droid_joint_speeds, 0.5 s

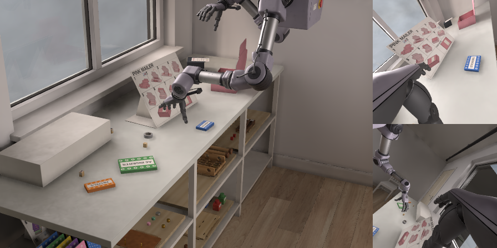R joints 20 24 116 92 -86 -42, 478 -141 1216, 10 57 -82, 14 81 57, 96, tips 15 -12 123, 26 106 124, 5 107 126, -16 107 121, -40 102 103. L joints -11 36 100 63 -59 -41, 389 381 906, -4 -6 -100, -77 64 0, 96, tips 15 38 107, 29 -132 104, 5 -133 105, -19 -133 102, -44 -123 84. Torso joints 706. Base. Camera -568 2218 1793, 41 -82 -41, -89 -45 1

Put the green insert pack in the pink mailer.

[0.00, 0.00, 0.00, 0.00, 0.00, 0.00, 0.00, 0.000, 0.000, 0.000, 0.000, 0.000, 0.000, 0.000, 0.000, 0.000, 0.000, 0.000, 0.000, 0.000, 0.000, 0.000, 0.00, 0.00, 0.00, 0.00, 0.00, 0.00, 0.00, 0.000, 0.000, 0.000, 0.000, 0.000, 0.000, 0.000, 0.000, 0.000, 0.000, 0.000, 0.000, 0.000, 0.000, 0.000, 0.000, -0.007, 0.308, -0.134]
